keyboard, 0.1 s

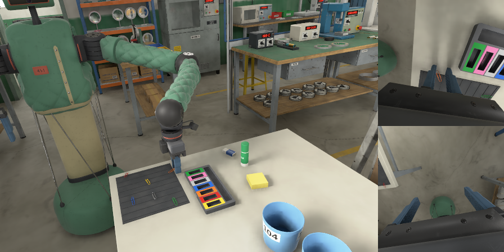R -575 311 584, 0 100 0, -91 0 -42, 110. L -86 529 716, 0 100 0, 34 0 -94, 23. Camera 539, -4 46 89, 100 8 0

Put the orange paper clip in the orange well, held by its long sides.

L> s1
